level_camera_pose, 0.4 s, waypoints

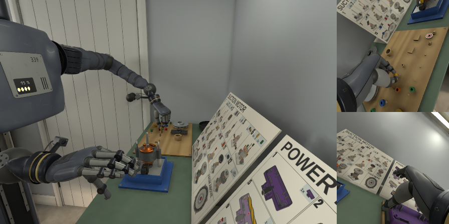R -110 246 313, 77 64 2, 64 -76 -11, 96, tips 15 -12 123, 21 106 124, 4 106 125, -13 107 122, -28 104 102. L -42 334 867, -1 100 1, -73 -1 69, 0, tips 15 -36 124, 16 -57 125, 6 -43 72, -10 -40 64, -21 -39 58. Base. Camera 372, 0 28 96, 100 1 0
R473561328577564502564424489096t500500500i500500500m500500500r500500500l500500500 L489583467499600501427499569000t500500500i500500500m500500500r500500500l500500500 B500500500

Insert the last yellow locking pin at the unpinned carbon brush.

L488573454500600501443499582000t501490497i502510497m500500496r500500496l501499497
